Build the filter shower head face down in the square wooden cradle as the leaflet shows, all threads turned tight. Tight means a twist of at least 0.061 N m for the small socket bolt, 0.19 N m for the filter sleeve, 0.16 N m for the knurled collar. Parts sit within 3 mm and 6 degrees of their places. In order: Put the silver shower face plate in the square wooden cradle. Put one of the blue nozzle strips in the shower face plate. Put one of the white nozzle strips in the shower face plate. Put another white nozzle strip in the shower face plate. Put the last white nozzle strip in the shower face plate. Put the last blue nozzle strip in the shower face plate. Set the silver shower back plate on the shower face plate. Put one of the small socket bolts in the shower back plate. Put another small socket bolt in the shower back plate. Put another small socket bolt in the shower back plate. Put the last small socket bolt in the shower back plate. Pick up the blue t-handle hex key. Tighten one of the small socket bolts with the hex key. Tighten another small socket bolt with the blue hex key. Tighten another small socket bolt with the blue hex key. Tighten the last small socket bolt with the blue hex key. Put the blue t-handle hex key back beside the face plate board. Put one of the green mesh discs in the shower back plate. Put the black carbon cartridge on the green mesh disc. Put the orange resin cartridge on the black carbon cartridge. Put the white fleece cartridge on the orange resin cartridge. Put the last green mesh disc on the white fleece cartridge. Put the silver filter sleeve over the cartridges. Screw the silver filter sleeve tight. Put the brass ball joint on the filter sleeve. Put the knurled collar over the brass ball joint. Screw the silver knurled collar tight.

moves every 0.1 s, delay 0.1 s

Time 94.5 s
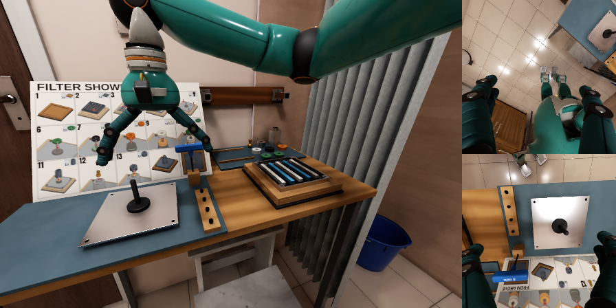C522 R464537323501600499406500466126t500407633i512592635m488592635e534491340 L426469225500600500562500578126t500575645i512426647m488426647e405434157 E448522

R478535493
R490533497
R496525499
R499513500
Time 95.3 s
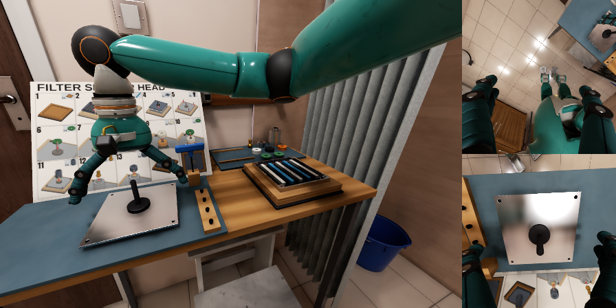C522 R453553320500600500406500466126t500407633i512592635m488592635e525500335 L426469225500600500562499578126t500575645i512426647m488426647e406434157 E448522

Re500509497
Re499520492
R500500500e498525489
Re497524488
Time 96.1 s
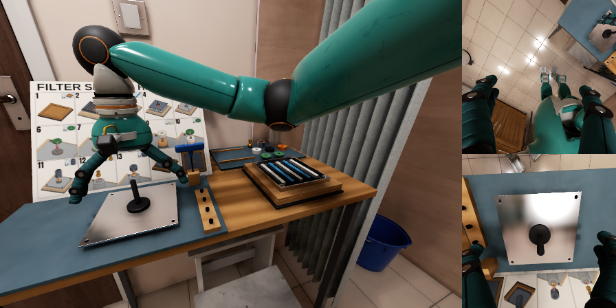C522 R453553320500600500406500466126t500407633i512592635m488592635e524512330 L426469225500600500562499578126t500575645i512426647m488426647e405434157 E448522

hold
R500509500
R499517500501501500500e504500501
R500519500e504500501
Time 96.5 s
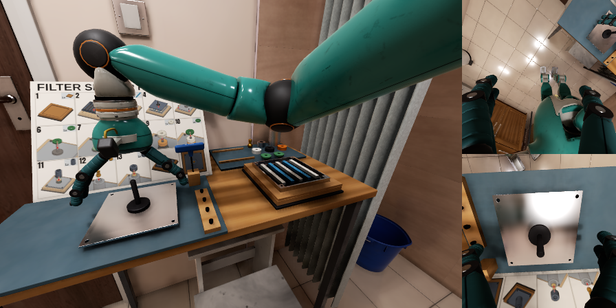C522 R453555320500600500406500466126t500407633i512592635m488592635e524512329 L426469225500600500562499578126t500575645i512426647m488426647e406433157 E448522

R500515501e503502500
R500514500
R500512499
R500507500
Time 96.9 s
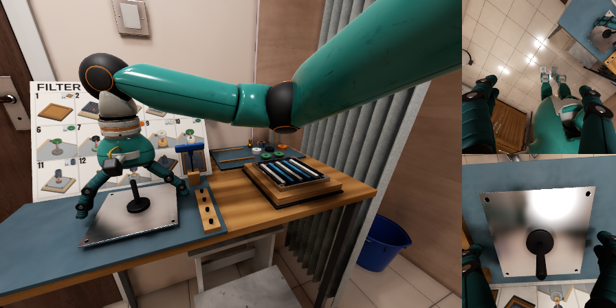C522 R453562320500600501406501467126t500407633i512592635m488592635e525513329 L426469225500600500562500578126t500575645i512426647m488426647e405434157 E448522

R500503500
hold
Rt500503503i500496504m500495504
Rt500511508i500488508m500487508
Rt500512509i500487509m500487509
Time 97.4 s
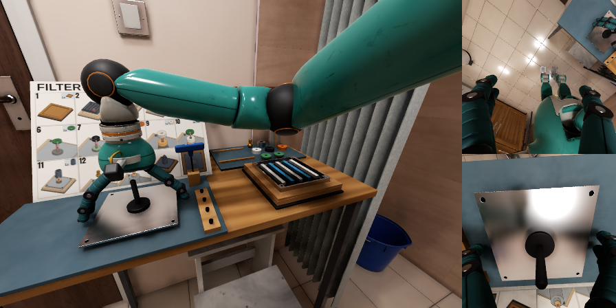C522 R453563320500600501406501467126t500409635i512590636m488589637e525514329 L426469225500600500562499578126t500575645i512426647m488426647e406434157 E448522

Rt500513508i500488508m500488507
Rt500502500i500499500m500499500
Rt500507502i500496501m500496501
Rt500513505i500491503m500491503
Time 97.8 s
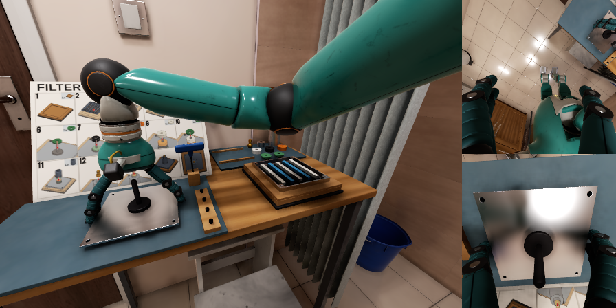C522 R453563320500600501406500467126t500417640i512582642m488582642e525514329 L426469225500600500562499578126t500575645i512426647m488426647e405434157 E448522

Rt500514506i500489504m500489504
Rt500515506i500488505m500488505
Rm500488505
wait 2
R500494500
R500488500
R503481500e502487508
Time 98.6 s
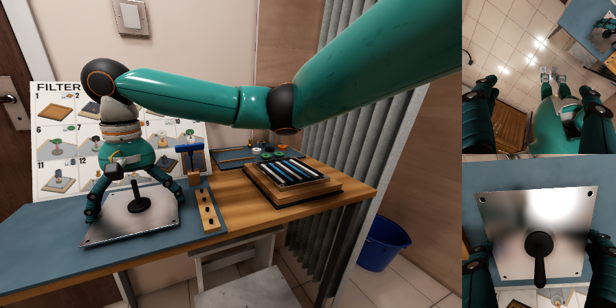C522 R453562320500600501406501467126t500418641i512581642m488581642e525514329 L426469225500600500562500578126t500575645i512426647m488426647e405434157 E448522

R511478499e508479513
R526477499e523474519
R540480499e536478518
R551489499
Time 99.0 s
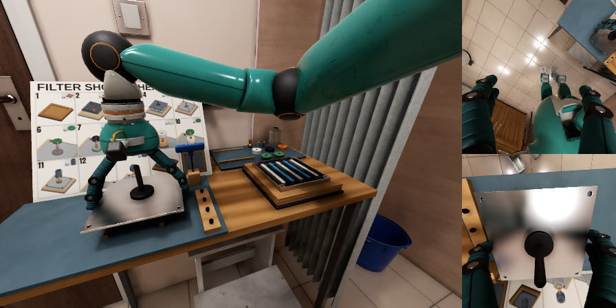C522 R458553320500600501406500467126t500418641i512581642m488581642e530506334 L426469225500600501562499578126t500575645i512426647m488426647e406433157 E448522

R556495498
R558499500
R557499503
R556500507
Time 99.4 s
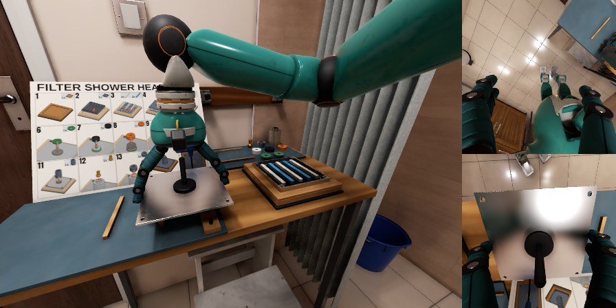C522 R481550320500600501406500467126t500418641i512581642m488581642e552501339 L426469225500600500562499578126t500575645i512426647m488426647e406434157 E448522

R555500512
R553500519
R551500525
R548501530
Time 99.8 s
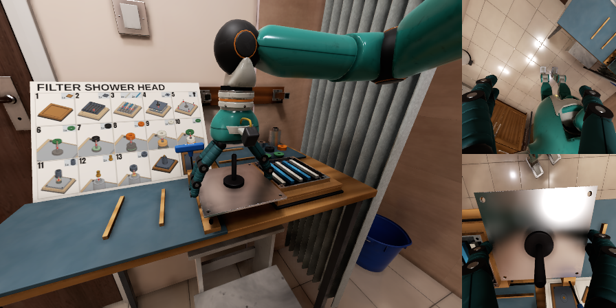C522 R505550325500600501406500467126t500418641i512581642m488581642e578489337 L426469225500600501562499578126t500575645i512426647m488426647e406434157 E448522

R545501534e529433481
R543500537
R541500538
R537501537
